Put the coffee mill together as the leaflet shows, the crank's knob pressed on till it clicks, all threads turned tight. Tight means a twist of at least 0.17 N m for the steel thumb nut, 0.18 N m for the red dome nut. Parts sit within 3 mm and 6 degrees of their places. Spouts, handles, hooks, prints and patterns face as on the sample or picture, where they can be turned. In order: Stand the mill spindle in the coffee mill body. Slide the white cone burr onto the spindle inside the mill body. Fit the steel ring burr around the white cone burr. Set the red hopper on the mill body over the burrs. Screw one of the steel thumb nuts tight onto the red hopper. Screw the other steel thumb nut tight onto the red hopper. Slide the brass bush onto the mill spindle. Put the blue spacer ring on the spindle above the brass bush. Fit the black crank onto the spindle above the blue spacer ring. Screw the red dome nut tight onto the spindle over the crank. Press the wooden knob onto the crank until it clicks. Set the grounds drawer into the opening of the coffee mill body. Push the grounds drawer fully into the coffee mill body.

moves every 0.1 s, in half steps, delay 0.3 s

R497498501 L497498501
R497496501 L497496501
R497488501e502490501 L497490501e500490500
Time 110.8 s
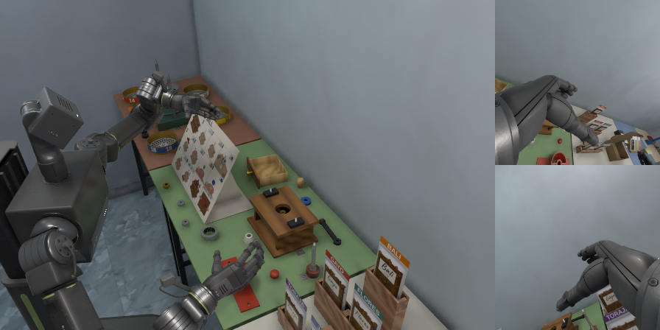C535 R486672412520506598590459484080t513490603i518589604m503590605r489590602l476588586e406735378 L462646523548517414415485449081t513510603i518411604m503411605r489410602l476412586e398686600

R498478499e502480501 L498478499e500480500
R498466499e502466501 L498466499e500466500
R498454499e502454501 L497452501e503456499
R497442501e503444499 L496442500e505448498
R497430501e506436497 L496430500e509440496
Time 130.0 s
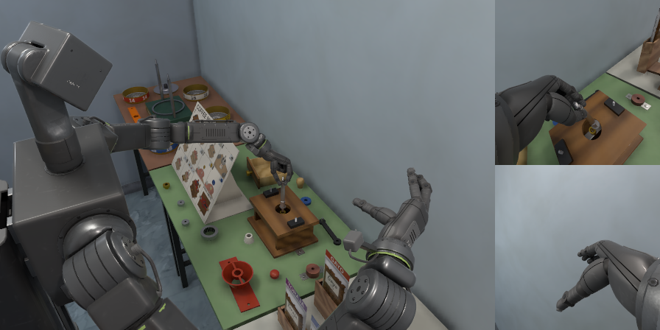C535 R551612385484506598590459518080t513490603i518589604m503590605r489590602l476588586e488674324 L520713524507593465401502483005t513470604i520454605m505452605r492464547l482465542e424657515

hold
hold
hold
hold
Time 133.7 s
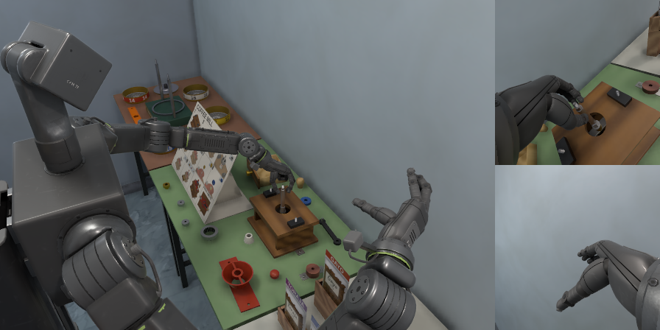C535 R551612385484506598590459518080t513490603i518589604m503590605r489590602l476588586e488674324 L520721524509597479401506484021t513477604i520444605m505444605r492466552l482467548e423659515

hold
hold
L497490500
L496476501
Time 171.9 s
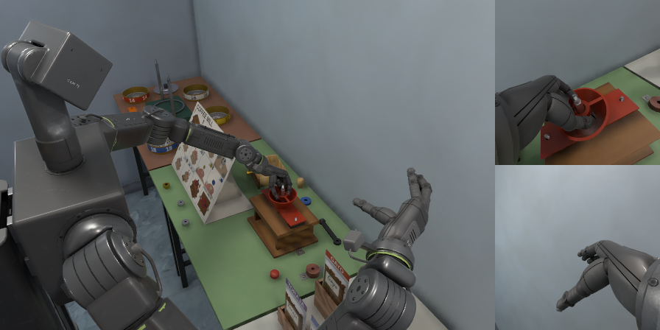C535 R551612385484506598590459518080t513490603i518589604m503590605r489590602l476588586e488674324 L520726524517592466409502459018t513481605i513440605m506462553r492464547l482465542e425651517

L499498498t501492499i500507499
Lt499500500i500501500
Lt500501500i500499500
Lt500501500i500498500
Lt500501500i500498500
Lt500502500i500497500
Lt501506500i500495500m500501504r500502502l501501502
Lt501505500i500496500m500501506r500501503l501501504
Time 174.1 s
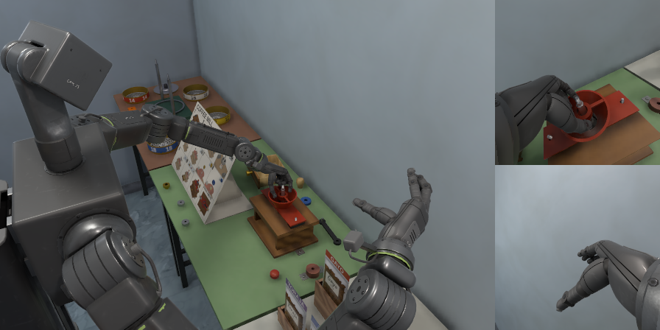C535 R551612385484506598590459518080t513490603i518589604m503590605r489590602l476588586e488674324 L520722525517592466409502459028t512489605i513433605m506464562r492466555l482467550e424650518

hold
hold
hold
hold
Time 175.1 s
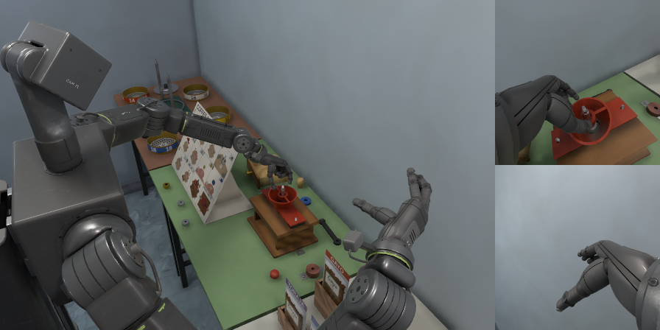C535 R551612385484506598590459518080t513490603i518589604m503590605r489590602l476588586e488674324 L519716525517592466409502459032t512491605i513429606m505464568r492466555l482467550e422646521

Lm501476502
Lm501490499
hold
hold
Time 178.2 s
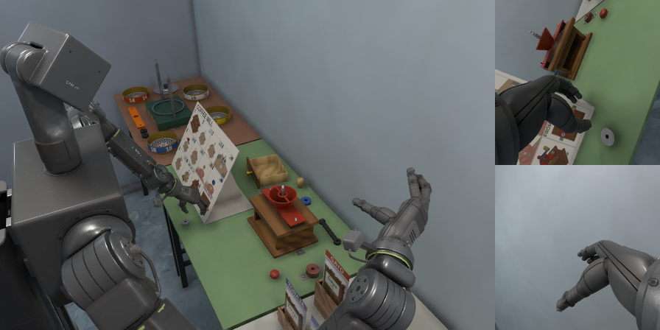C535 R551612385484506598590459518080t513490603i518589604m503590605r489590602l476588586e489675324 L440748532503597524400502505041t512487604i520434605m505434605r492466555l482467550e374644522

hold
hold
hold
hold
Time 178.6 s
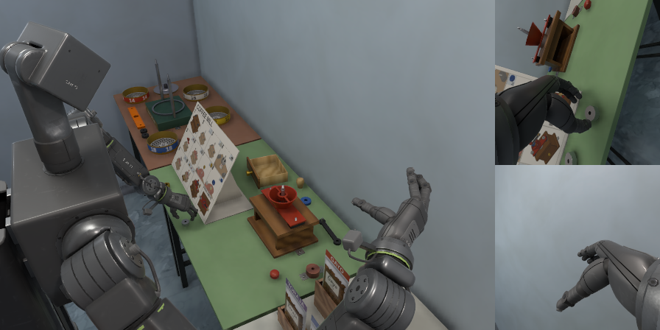C535 R551612385484506598590459518080t513490603i518589604m503590605r489590602l476588586e489674324 L432756534503596529400500510041t512487604i520434605m505434605r492466555l482467550e371649520

L499500498
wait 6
L500500500
hold
hold
hold
L498510501
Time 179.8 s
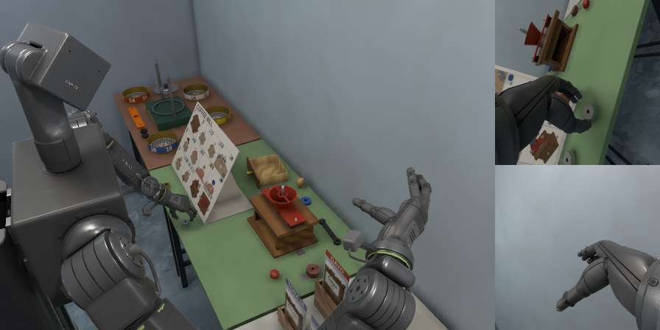C535 R551612385484506598590459518080t513490603i518589604m503590605r489590602l476588586e489674324 L432756534503596529400500510041t512487604i520434605m505434605r492466555l482467550e371649519

L498522501
L497532503501498502500
L497532503
L497524503
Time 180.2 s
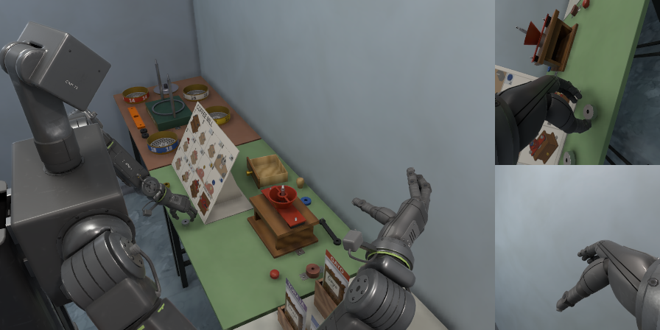C535 R551612385484506598590459518080t513490603i518589604m503590605r489590602l476588586e489674324 L432757534503596529400500510041t512487604i520434605m505434605r492466555l482467550e371650519

hold
hold
Lt500497500i500503500m500503500
Lt500495500i500505500m500505500
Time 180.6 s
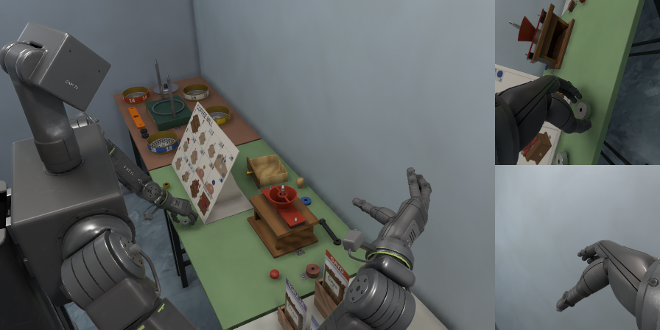C535 R551612385484506598590459518080t513490603i518589604m503590605r489590602l476588586e489674324 L432762535502596529400500509041t512487604i520434605m505434605r492466555l482467550e372654518

hold
Lt500496500i500505500m500505500
Lt500496500i500505500m500505500
Lt500496500m500505500
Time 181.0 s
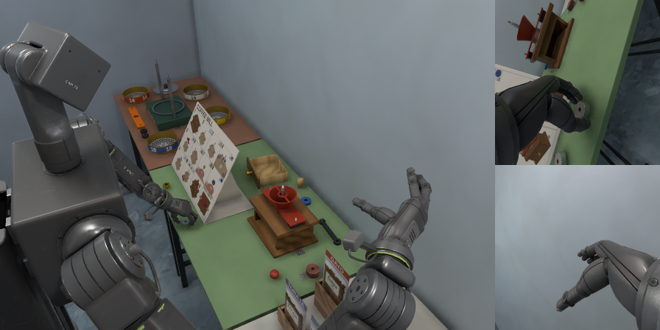C535 R551612385484506598590459518080t513490603i518589604m503590605r489590602l476588586e489674324 L432762535502596529400500509034t512484604i520437605m505437605r492466555l482467550e372655517

Lt500496500i500505500m500505500
Lt500496500i500505500m500505500
Lt500501500m500499500
Lt500498500i500501500m500501500
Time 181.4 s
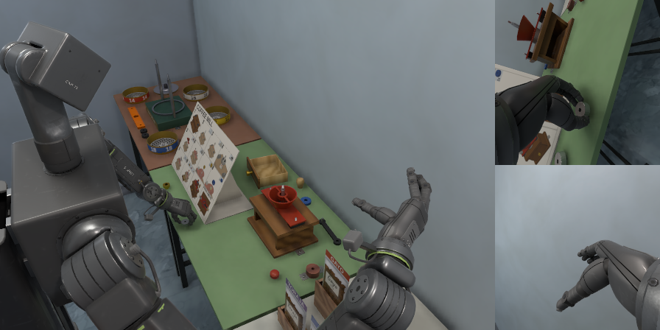C535 R551612385484506598590459518080t513490603i518589604m503590605r489590602l476588586e489674324 L432762535502596529400500509025t512480604i520443605m505443605r492466555l482467550e372655517

Lt501492498i500501499m500503498r500500499
Lt501487497i499503499m500506498r500500497l501500498
Lt501490498m500504499
Li499504499m500505499
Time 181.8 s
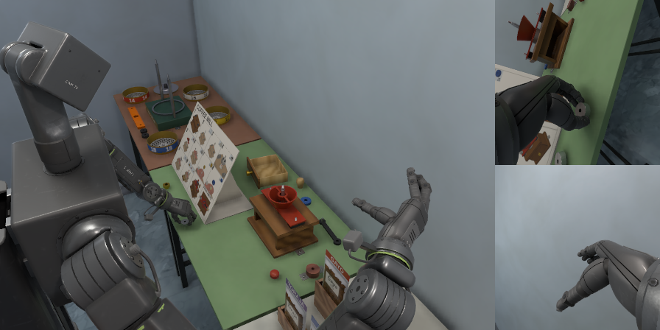C535 R551612385484506598590459518080t513490603i518589604m503590605r489590602l476588586e489674324 L432762535502596529400500509024t512481605i520445606m505444606r492466555l482467550e372655517

Lr500500498l501500498
Li500505499m500506498r500500498
Lt501491498r500500498l500500498
Lt501490498r500500498l500500498
Lr500500498
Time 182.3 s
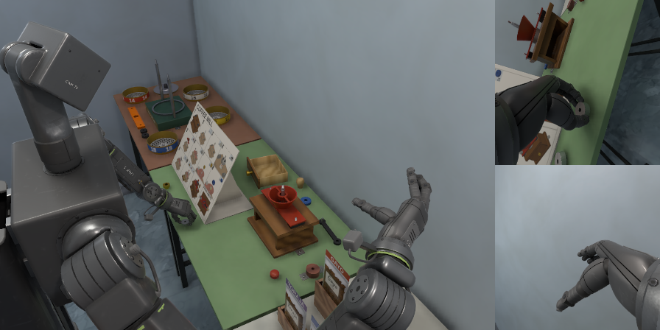C535 R551612385484506598590459518080t513490603i518589604m503590605r489590602l476588586e489674324 L432762535502596529400500509022t513479604i520445605m505444606r492466552l483467548e372655517

L499496498r500500498l500500498
L500482497t501489498l500499498
L506464498r499499498
L528446489t500489497
L553434479l500499499
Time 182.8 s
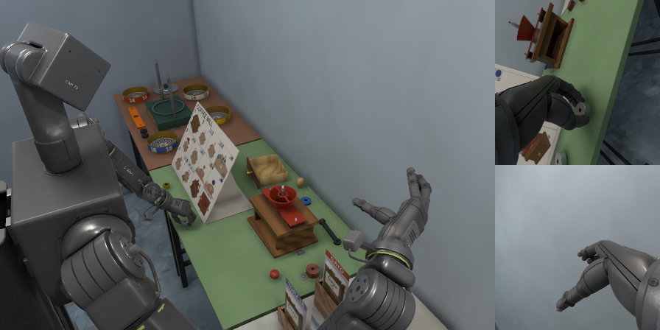C535 R551612385484506598590459518080t513490603i518589604m503590605r489590602l476588586e489674324 L432762535502596529400500509022t513479604i520445605m506444605r492466549l482467545e372655517

L581426468500498500500t501488497i499505499m499506498r500499499
L600424460500496500500i499505498
L613426454r500499500
L617428450r500499500
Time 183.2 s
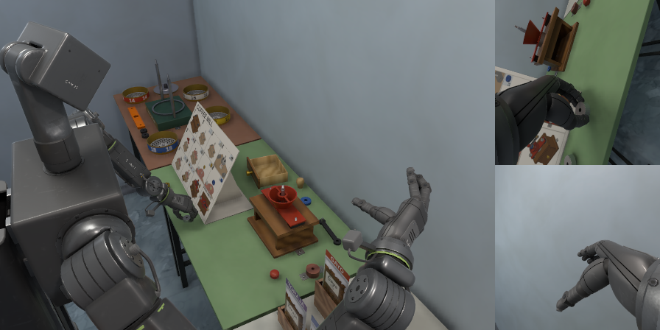C535 R551612385484506598590459518080t513490603i518589604m503590605r489590602l476588586e489674324 L435756534503595530400500509021t513479604i520445605m506444605r491465547l482466543e373649520

L620430447498498501500
L624432444498498501500
L626434445
L629438445500498500500
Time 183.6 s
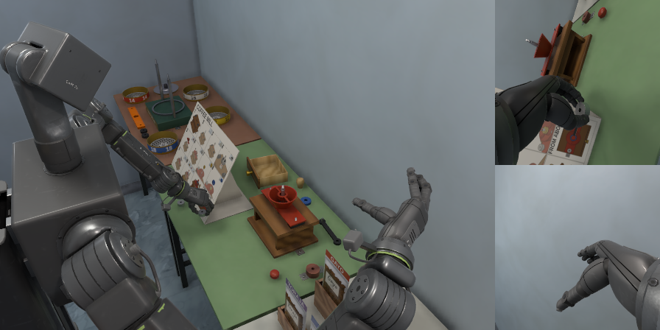C535 R551612385484506598590459518080t513490603i518589604m503590605r489590602l476588586e489674324 L452744528502595530400500507021t513479604i520445605m505444605r492465547l482465543e380645523

L631442444500496500500e595514500
L632444445
L635446445499496498500
L633450447500496500500
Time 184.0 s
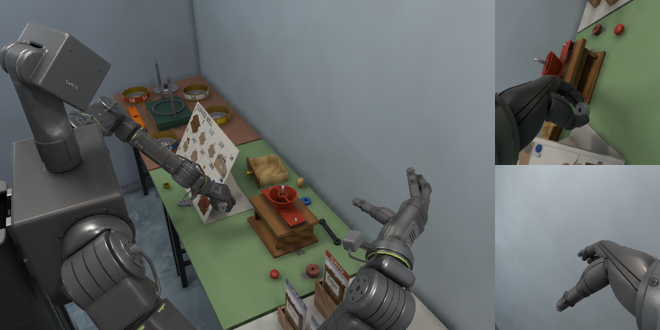C535 R551612385484506598590459518080t513490603i518589604m503590605r489590602l476588586e489674324 L472734519501596530400500506021t513479604i520445605m505444605r492464547l482465543e390646525

L637454448500494500500
L639460450500494500500
L642472457502494499500
L642484466500492497500e629514442
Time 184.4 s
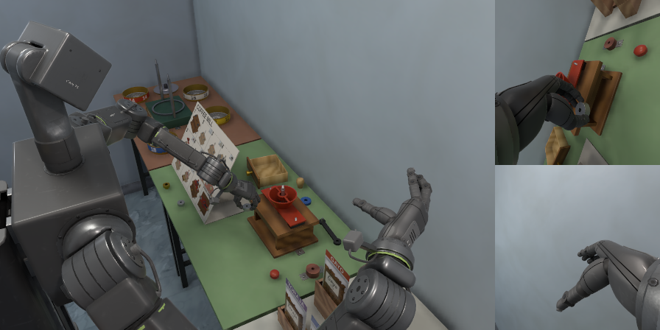C535 R551612385484506598590459518080t513490603i518589604m503590605r489590602l476588586e488674324 L493726511501596529400500503021t513479604i520445605m505444605r492464547l482465543e406649524

L628502477500492497500
L604518490500492497500t500488497i499505499
L571528497
L540532500
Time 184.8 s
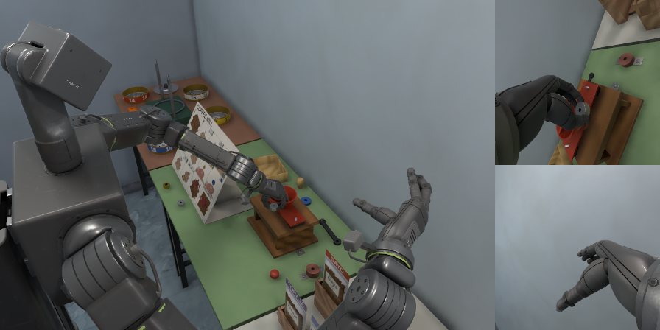C535 R551612385484506598590459518080t513490603i518589604m503590605r489590602l476588586e488674324 L515722505499596529400499500021t513479604i520445605m505444605r492464547l482465543e426652517

L515526503502498499500
hold
hold
hold
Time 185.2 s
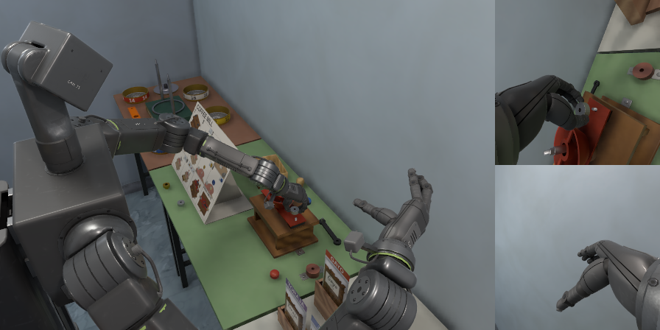C535 R551612384484506598590459518080t513490603i518589604m503590605r489590602l476588586e488674324 L529725503499596529400500497021t512479604i520445605m505444605r492464547l482465543e438654509

hold
hold
hold
hold
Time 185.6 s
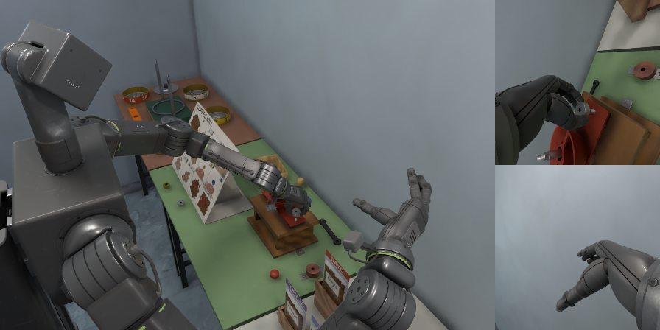C535 R551612384484506598590459518080t513490603i518589604m503590605r489590602l476588586e488674324 L529727503499596530400500496021t512479604i520445605m505444605r492464547l482465543e439655508

hold
L496498501
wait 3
L498506501501500502500
L500514500
L499522498
L499524498501500502500
L497518497
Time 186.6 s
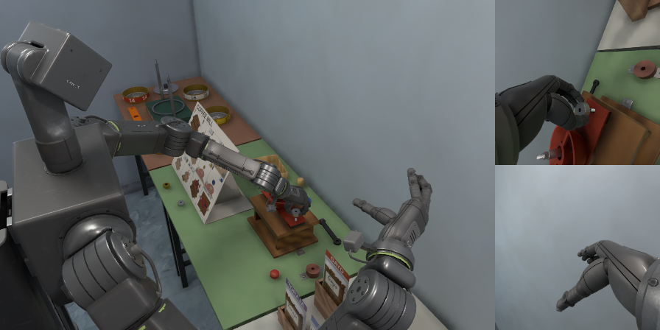C535 R551612384484506598590459518080t513490603i518589604m503590605r489590602l476588586e488674324 L529728504498595530400500496021t512479604i520445605m505444605r492464547l482465543e439656508

hold
hold
hold
L497500503
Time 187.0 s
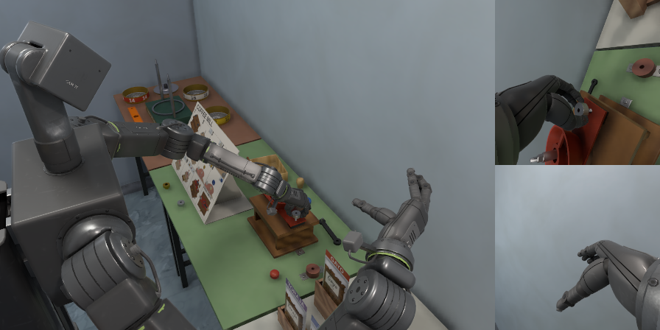C535 R551612384484506598590459518080t513490603i518589604m503590605r489590602l476588586e488674324 L529730503498595531400499496021t511479604i520446605m505444605r492464547l482465543e440657506

hold
hold
hold
L487500519t500494499i500502500m500503499
L478498529t500499500i500500501m500501500
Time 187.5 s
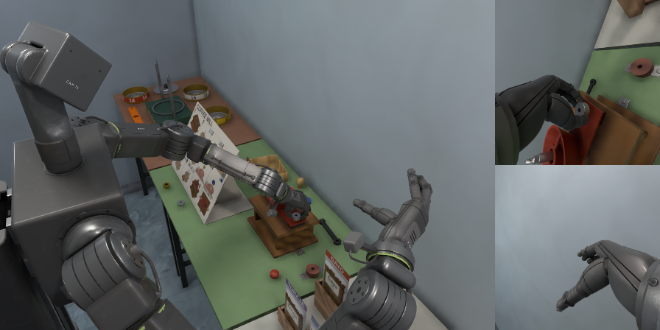C535 R551612384484506598590459518080t513490603i518589604m503590605r489590602l476588586e488674324 L529731503498595531400499496021t512479604i520446605m505444605r492464547l482465543e440657505

L470498518t500501500i500499500m500499500
L468500496t499503500i499500499m500499500
L481500472t499504500i498503499m500498500
L497500460i498506499m500501499
L517500462t500501500i498509498e533502474
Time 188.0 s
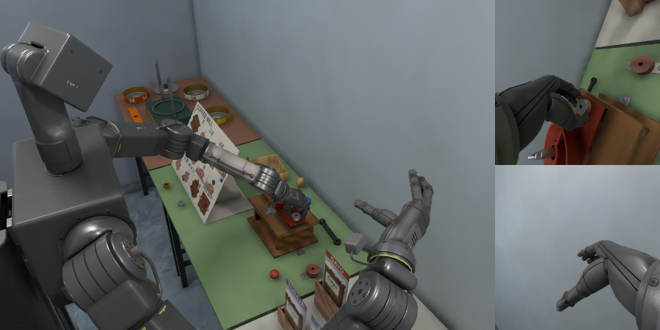C535 R552612384484506598590459517080t513490603i518589604m503590605r489590602l476588586e488674324 L528731504498595530400499497026t513479604i522438607m505442606r492464547l482465543e438657508

L530500474i498509498m501508498
L535498501i499504499m501509498
L532498528i500500501m500506498
L513498546i501497501m500499500r500500502l500500502
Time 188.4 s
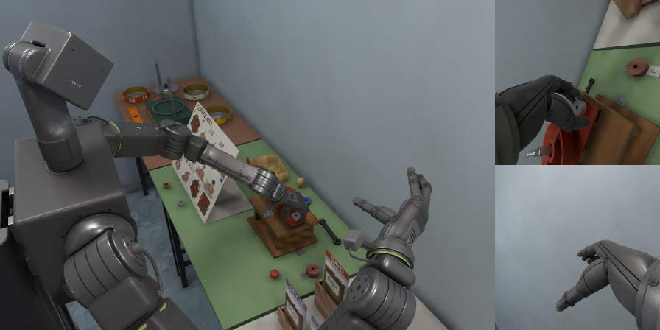C535 R551612385483506598590459518080t513490603i518589604m503590605r489590602l476588586e488674324 L527731501498595531400499496031t512482604i520441606m504435607r492464547l482465543e438658507

L492498552r500500503
L472500545t495494500l500500502
L461502525t493491499
L458500494t496493499r500501502l500500501
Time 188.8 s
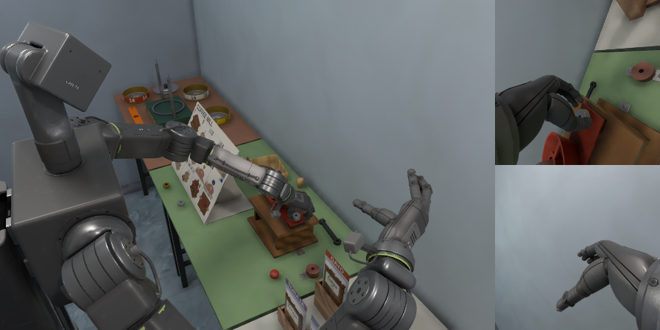C535 R551612384484506598590459518080t513490603i518589604m503590605r489590602l476588586e488674324 L532731502497595530400498496031t517487605i519443605m505443604r492464547l482465543e443657503

L463498469t500498500r500502503l500500501
L481496450t501501500l501502503
L500498445i500506499r500501502
L519498455t501501500i500511498
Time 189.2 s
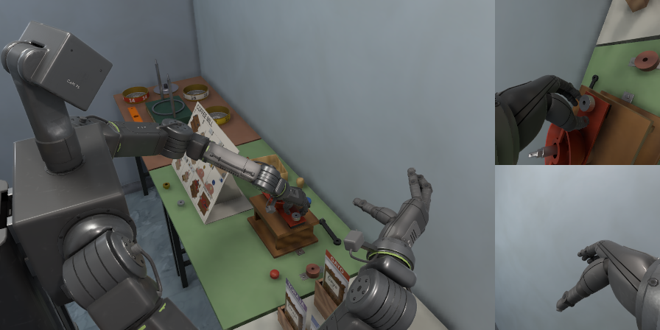C535 R552612385483506598590459518080t513490603i518589604m503590605r489590602l476588586e488674324 L528731507497595531400499496027t511480604i520440606m505441605r492464550l482465545e438657507

L533498474i499509498r500500501l500500501
L536498506i500502499m501507498
L532500531i500499501m501503499l500500501
L513500546i500498501m501500500r500500501l500500501e513488497
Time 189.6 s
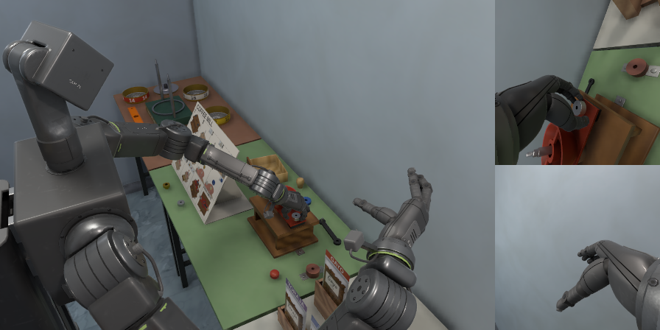C535 R551612385484506598590459518080t513490603i518589604m503590605r489590602l476588586e488674324 L527731501498595531400499496031t512481604i520440605m504435606r492466553l482467548e438658506

L492498552i500498501l500500501
L471500546t495494499
L460502527t493491499
L458500497t495492499
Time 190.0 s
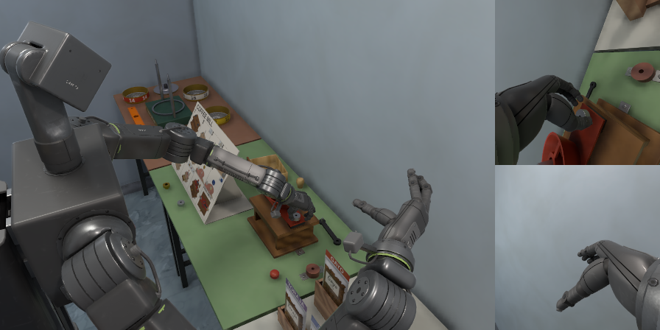C535 R551612384484506598590459518080t513490603i518589604m503590605r489590602l476588586e488674324 L532731502497595530400498496032t517486605i520441605m505441605r492466554l482467549e443658503

L463498469t499498500
L481496450t501501500r500500501l500500501
L502498443i500506499
L521500453i500511498
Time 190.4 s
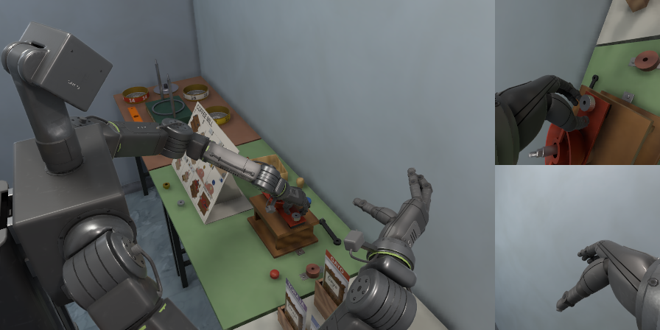C535 R552612385483506598590459518080t513490603i518589604m503590605r489590602l476588586e489674324 L528731507497595531400499496027t511480604i520440606m506441605r492466555l482467549e438657507

L532500473i500510498m500507498
L535498504i500502499m500507498
L532498531i500499501
L513498546m500500501
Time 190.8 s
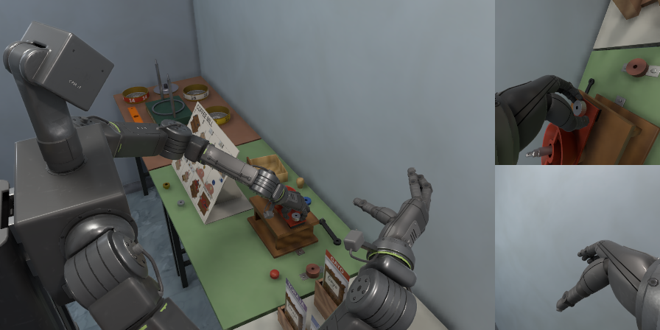C535 R551612385484506598590459518080t513490603i518589604m503590605r489590602l476588586e488675324 L528731501498595531400499496031t512481604i520439605m505435606r492466555l482467550e439658507

L493498553t499499500m500499501
L471500546t495494500e478490524
L460502527t494491500
L456500495t496492500
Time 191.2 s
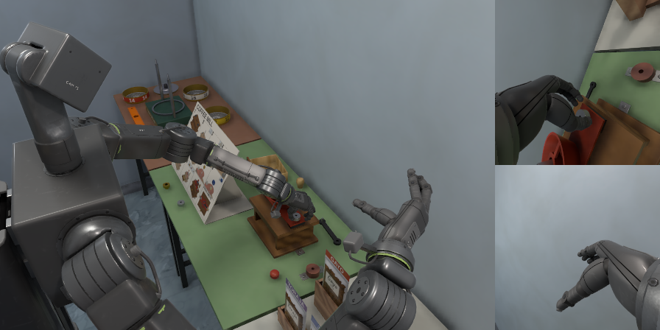C535 R551612384484506598590459518080t513490603i518589604m503590605r489590602l476588586e488674324 L532731502497595530400498496032t517486605i520441605m505442605r492466556l482467550e443658503

L463500469t499498500
L483498452t501501500
L500498445
L521498453i501511498
